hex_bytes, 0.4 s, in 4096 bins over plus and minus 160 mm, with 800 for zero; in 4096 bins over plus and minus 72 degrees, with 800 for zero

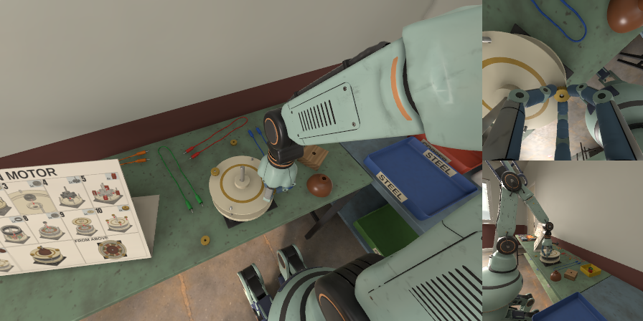R 87 519 264, 0 100 0, 56 0 -83, 19, tips 0 -19 146, 15 8 146, -15 9 146. Base. Head -25 55. Camera 623, 0 82 57, 100 0 0

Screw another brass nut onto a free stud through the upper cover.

8008008007FC80169BDA280074C8488B688A86374A8B0872800800800800800
